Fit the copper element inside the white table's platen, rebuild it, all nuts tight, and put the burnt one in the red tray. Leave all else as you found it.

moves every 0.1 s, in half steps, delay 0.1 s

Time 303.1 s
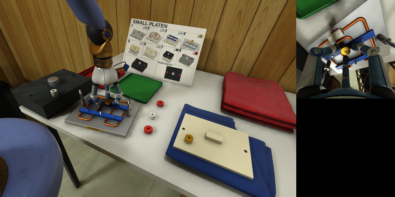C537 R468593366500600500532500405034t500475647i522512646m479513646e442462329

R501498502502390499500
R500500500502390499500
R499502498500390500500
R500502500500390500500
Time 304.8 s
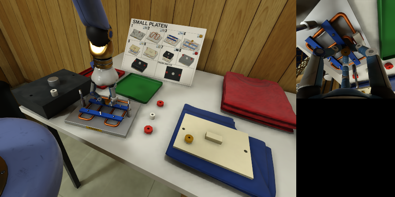C537 R468593366500600500598500518024t500481647i518510646m482510647e455461325

Rt500501500i499500500m501499500
Rt500508497i492495496m509494496
Rt500513494i486492492m516490491
Rt500513494i486491492m516490491
hold
Rm515491492
R500498500500508500500
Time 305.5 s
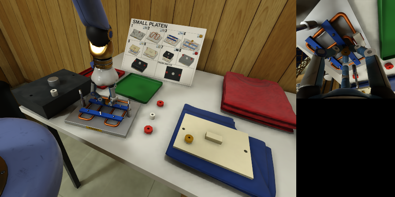C537 R468593366500600500598500518019t500483647i515509646m484509646e455461325

R500498500500524500500
R500500500500536500500e495500503
R501500502500540500500
R501498502500540500500t500512494i485494492m513490492
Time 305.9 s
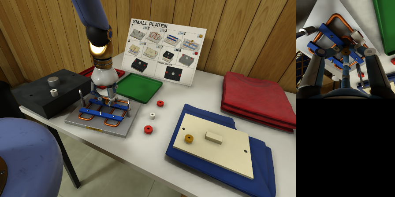C537 R468593366500600500600500499019t500483647i517507646m486510646e454461325

R501498502500542500500t500514493i482494491m514488491
R502500504500542500500t500516492i479493489m515486490
R502500504500540500500t500517491i477492487m517485488
R504498503500540500500
